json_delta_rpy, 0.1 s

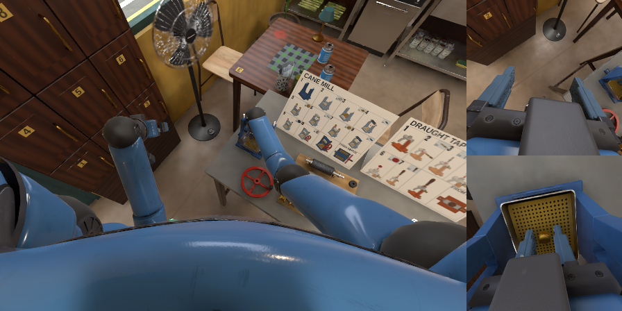R 599 -70 849, 15 -9 -99, -50 -87 0, 32. L 445 314 1125, 55 15 -82, 26 -97 0, 94. Base. Camera 91 4 1708, 43 3 -90, 7 -100 0

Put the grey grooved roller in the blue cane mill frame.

{"right": {"position": {"x": 0.4, "y": 0.1, "z": 12.6}}}
